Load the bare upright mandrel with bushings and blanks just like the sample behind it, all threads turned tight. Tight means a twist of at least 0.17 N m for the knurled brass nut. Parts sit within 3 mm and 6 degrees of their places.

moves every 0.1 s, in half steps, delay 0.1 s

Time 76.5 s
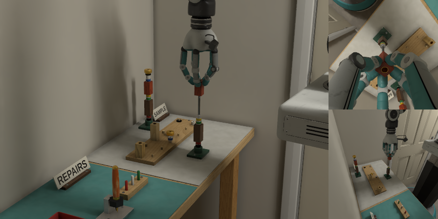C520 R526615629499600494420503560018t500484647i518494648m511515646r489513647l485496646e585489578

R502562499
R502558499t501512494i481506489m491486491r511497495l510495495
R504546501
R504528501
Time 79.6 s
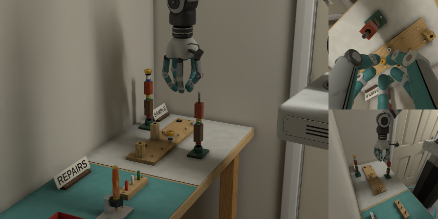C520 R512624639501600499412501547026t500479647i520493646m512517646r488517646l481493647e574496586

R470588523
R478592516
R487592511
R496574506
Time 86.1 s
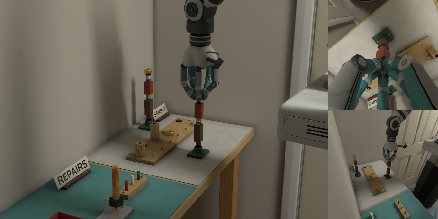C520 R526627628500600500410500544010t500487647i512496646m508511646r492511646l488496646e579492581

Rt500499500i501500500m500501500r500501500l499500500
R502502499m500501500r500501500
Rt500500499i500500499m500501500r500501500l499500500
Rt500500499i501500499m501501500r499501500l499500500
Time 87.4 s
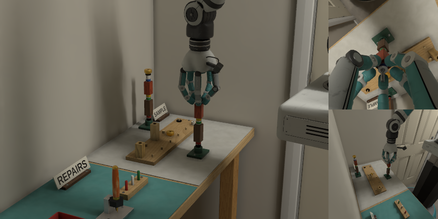C520 R526628628500600500410500544023t500481646i518494646m512516646r488516646l480494647e579492582

Rt500496500i504499500m502503500r498503500l498499500
Rt500492501i507498501m504506501r496506500l494497500
Rt500492500i508498500m504507500r495507500l493497500
Rt500495500m503505500
Ri503499500l497499500
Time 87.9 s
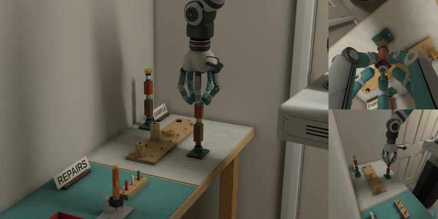C520 R526628628500600500410500544036t500473647i525492646m515521646r485521647l476492646e579492582

hold
R502498499500496500500
R502498499500486500500
R502504499500484500500
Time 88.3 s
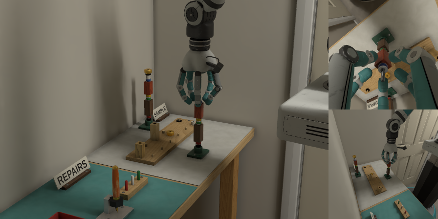C520 R526628628500600500410500543039t500472647i526492647m516523646r483523647l474491646e579492582

R502516499500490500500
R503518501
R503510501
hold
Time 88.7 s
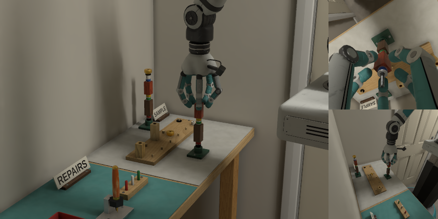C520 R525631628501600500407500536040t500472647i526492647m516523646r483523647l474491646e577493583

R504498499
Rt500503500i497501500m499498500r502497500l503501500
Rt500505500i495501500m498497500r503496500l504502500
Rt500505500r503496500l504502500
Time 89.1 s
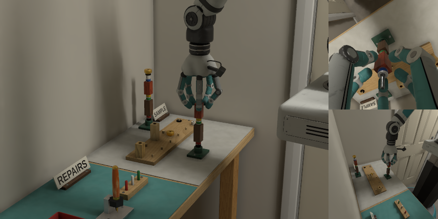C520 R526631628500600500407500536039t500473647i526492647m516522646r484522647l474491647e577493583

Rt500505500i495501500m498497500r503496500l505502500
Rt500505500i495502500m498497500r503496500l505501500
Rt500505500i495502500m498497500r503496500l505501500
Rt500505500i495502500m498496500r504495500l505502500
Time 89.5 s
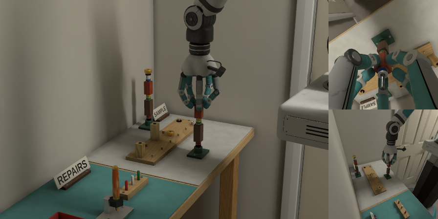C520 R526631628500600500407500536028t500479647i520493647m514519646r487518647l479493647e577493583

Rt500501500i495502500m498496500r500500499l505502500
Ri499500500m497496501r500500499l501500500
Rt500504498i495502497m498497498r504493496l505501497
Rt500508496i490503494m495494495r507489494l509503494
Rt500511495i487504492m494490493r509487493l513504492
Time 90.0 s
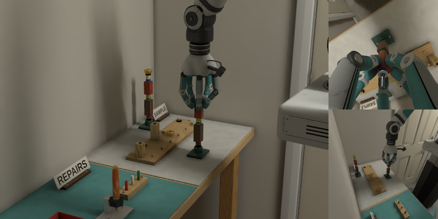C520 R525631628500600500407500536022t500482647i517495647m511516647r489516647l483494647e577493583

Rt500510495
Rr507488494
R502498499500502500500r506488494l512503494
R502498499500508500500m496491495r505488494
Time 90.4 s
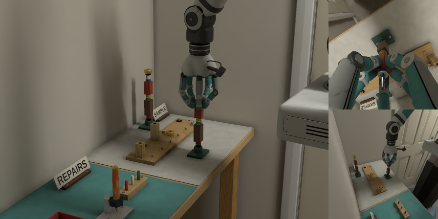C520 R525631628501600500407501536020t500483647i517495646m510516646r491516647l483495646e577493583

R502498499501512502500
R502498499501512502500
R504498499500510500500
hold
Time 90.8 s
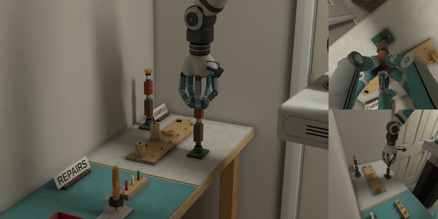C520 R525631628500600500410500544020t500483647i516495646m510516646r490516647l483495646e577493583

Rt500505498i493502497m498495498r502493497l507502497
Rt500501500i499500500m500499500r500499500l501500500
Rt500499500i501500500m500501500r500501500l499500500
Rm501500500
Rt500499499i501500499m501500499r499500499l499500499
Rm501501499r499500499l499499499
Rt500495500i504498500m503503500r497503500l496498500
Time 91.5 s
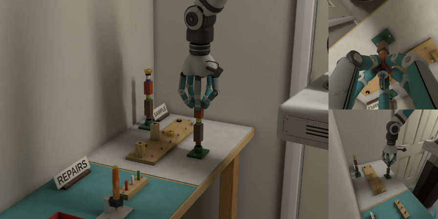C520 R526631628500600500410500545024t500481646i518495646m511518646r490518647l481494646e577493583

Rt500492500i508497500m507507500r494506500l493497500
Rt500492500m506506501r493506500
Ri505498500m504504501r496503500l495498500
Rm501500500
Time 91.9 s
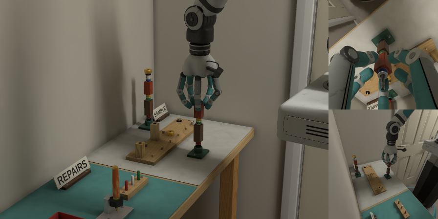C520 R526631628500600500410500545040t500473646i525492646m517523646r484523647l475492646e577493583

Rm499499500
Rm499499500
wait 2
R503480501t500503500i497501500m499498500r502497500l503501500
R503460501t500505500i496501500m497496500r503496500l504502500
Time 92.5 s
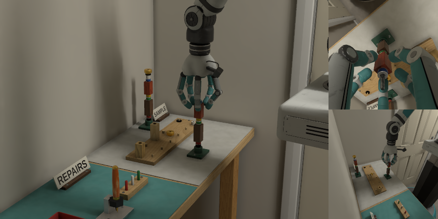C520 R526630628500600500410500544039t500472646i526492646m516523646r484523647l474491646e578493582

R502438499i496501500r503496500l504502500
R503426501t500505500i495501500m497496500r503495500l505501500
R503436514t500501499i498500499m499498499r501498499l502500499
R502460531t500506497i492503496m495493496r505493496l508502496
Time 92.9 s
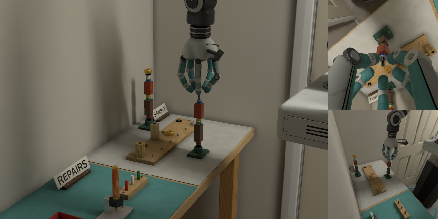C520 R526617629500600500410500544029t500478646i521493647m513519647r487518647l478493647e583489578

R500486559t500502500i498501500m499498500r501499500l502501500
R500504585t500503499i495502498m497496498r504495498l505502498
R502518597t500506497i490503495m494492495r507491495l510503495
R503528599t500499501i502499501m501501501r499502501l498499501
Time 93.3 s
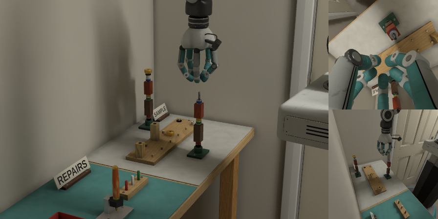C520 R525615643500600500410500545020t500481645i516495644m511514645r490514645l483494644e582491583

R502538597t500500501i500500501m500500501r500500501l500500501
R501544593t500504499i495502498m497496498r503496498l505502498
R501554587t500498501i504499502m502503502r497504502l496499502
R502564580
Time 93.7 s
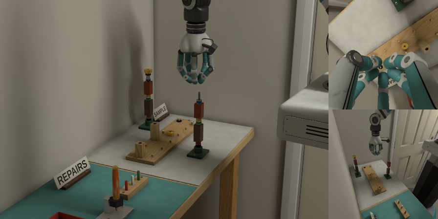C520 R525625665500600499410501544011t500485644i512496643m508511643r493510643l487496643e576501597

R503574569
R501580557t500498501
R500586542
R501584527
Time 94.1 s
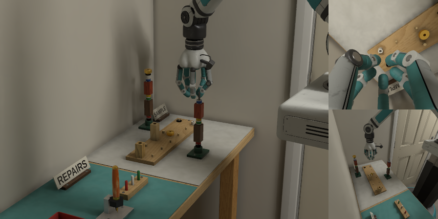C520 R525642679501600499410501545024t500480646i519494646m512516646r488517646l481494646e571515611

R501564515
R501540504
R502524499
R502516499
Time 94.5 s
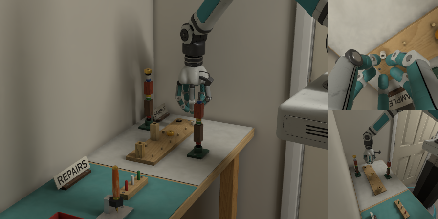C520 R525655682500600500410500544024t500480646i519494646m512516646r488517646l481494646e568526617

R502508499
hold
R501498497
hold
hold
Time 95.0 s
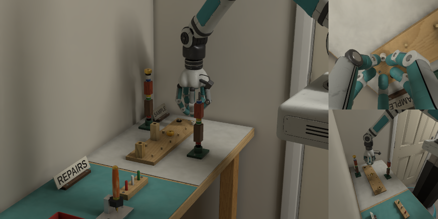C520 R525657682500600500410500545024t500480646i519494646m512516646r488517646l481494646e568527618

hold
hold
R501498497
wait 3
R501512497
R501524497
R502530499
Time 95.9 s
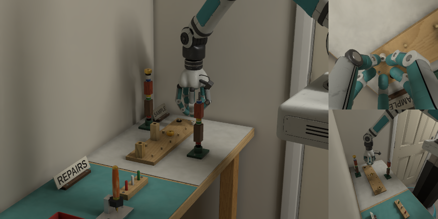C520 R525658682500600500410500545024t500480646i519494646m512516646r488517646l481494646e568528618

R502530499
R502526499
R500516500t500501500i499500500m499499500r501499500l501500500
R501508497t500505500i496501500m498497500r503496500l504501500
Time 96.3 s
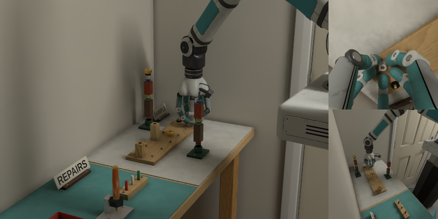C520 R525664682500600500410500545024t500480646i519494646m512516646r488517646l481494646e566532620

R501504497
Rt500505500i496501500m497496500r503496500l504502500
Rt500501500i496501500m497496500r503496500l504502500
Rt500499500i496501500r503496500l504502500
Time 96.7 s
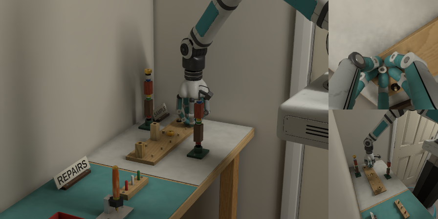C520 R525666682500600500410500545015t500484647i515495646m509513646r491513647l484495647e566533620

Ri496502500m497496500r500499500l499500500
Ri495502500m497496500l499500500
Rt500501499i499501499m499499499r501499499l501501499
Rt500506497i493503495m496494495r506492495l510504495
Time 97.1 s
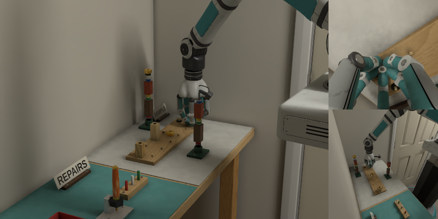C520 R524665682500600500410500545013t500483647i512495647m507510647r491512647l484494647e566533620

Rt500511495i487505491m492488491r510486491l517506491
R504500499t500513492i482507487m489485487r512483487l521508487
R502492499t500512493m489486488r510484488l519507488
R502480499i483506489m490487489r509484489
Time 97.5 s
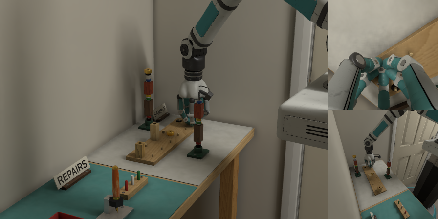C520 R525666682500600500410500545007t500486645i510496645m506508645r495510645l487495646e566533620

R501458497501502502500r508484489
R502438495498506501500
R502418489500514500500
R503406478500520500500
